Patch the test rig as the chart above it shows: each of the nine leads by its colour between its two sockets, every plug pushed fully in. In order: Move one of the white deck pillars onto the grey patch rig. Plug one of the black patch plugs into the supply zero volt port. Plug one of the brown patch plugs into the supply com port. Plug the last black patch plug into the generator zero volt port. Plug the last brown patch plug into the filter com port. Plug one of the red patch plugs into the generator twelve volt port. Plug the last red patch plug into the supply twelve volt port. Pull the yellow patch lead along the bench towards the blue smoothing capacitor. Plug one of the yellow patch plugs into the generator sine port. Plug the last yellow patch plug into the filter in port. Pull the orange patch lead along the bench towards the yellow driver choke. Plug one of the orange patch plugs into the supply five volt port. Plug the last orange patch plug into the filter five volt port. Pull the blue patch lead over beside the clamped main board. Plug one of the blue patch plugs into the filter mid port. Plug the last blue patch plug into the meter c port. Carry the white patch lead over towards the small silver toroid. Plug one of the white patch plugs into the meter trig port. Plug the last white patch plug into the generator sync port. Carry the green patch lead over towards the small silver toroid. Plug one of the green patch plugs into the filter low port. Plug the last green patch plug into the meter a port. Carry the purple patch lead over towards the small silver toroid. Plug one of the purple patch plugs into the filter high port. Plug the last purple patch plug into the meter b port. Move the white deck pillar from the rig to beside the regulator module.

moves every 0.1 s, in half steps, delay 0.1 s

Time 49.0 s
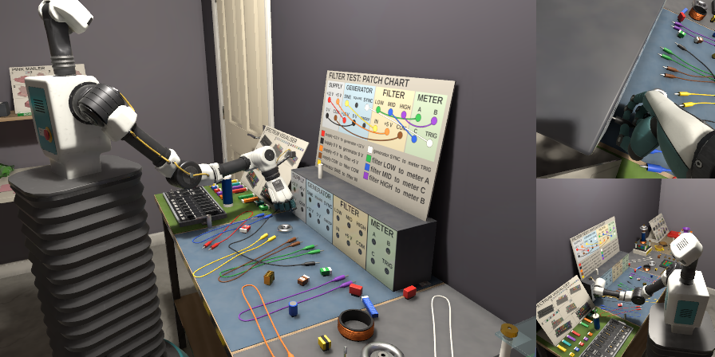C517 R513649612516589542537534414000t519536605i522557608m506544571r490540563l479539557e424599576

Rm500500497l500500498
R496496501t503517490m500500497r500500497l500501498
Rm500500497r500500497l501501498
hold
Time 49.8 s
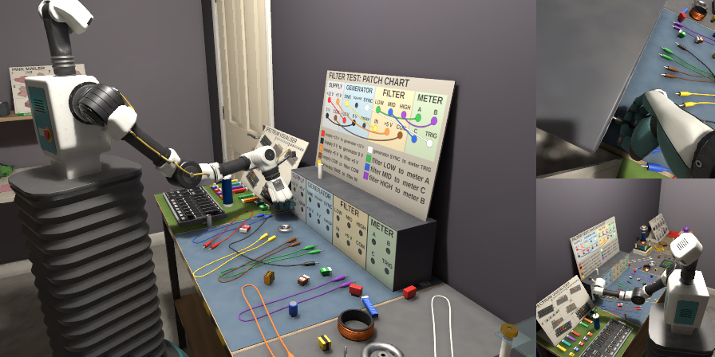C517 R513649613516589542537534414000t518536606i519556608m507544565r490541557l479541552e424599576

R510492507
hold
R509492508r499501499l500500499
R509492508
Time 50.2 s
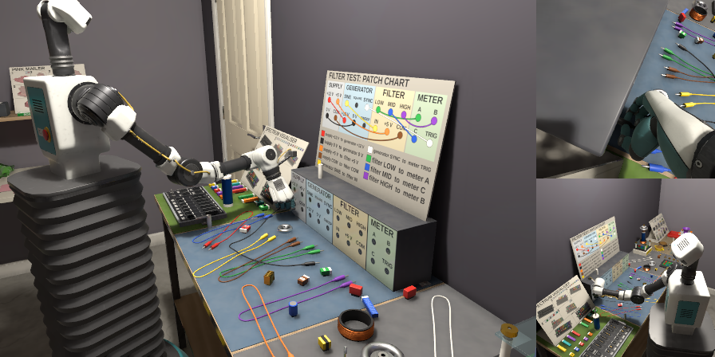C517 R514649613516589542537534414000t517536605i519556608m507545563r490542557l478542551e425597577

R510492510
R509490508
R510488507
R512490506
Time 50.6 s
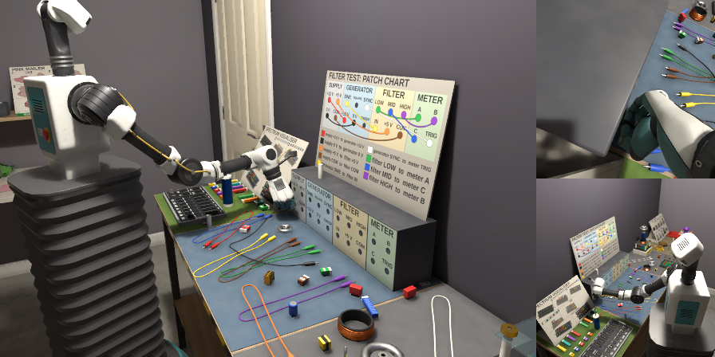C517 R514649613516589542537534413000t517536605i519556608m507545563r490542556l478542551e425597577

R514492505
R512496506
hold
R506498508
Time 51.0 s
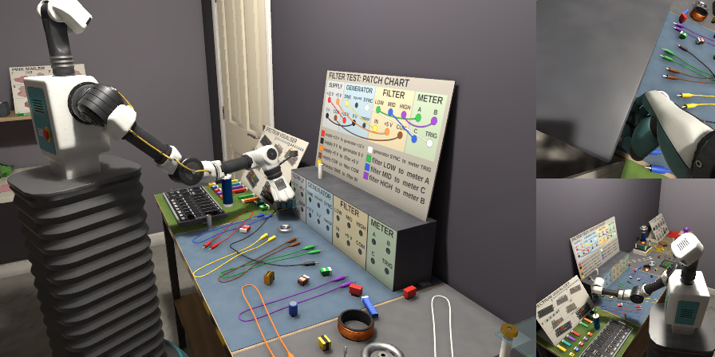C517 R515649613516589542537534414000t517536605i519556608m507545563r490542556l478542551e426596578

R506496511
R506494511
R507492510
R509490508
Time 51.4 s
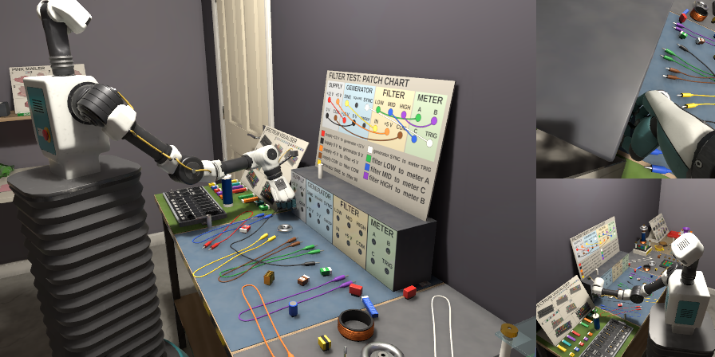C517 R515649613516589542537534413000t517536605i519556608m507545563r490542556l478542551e426596578

R510490507
R512490506
R512492506
R512494506
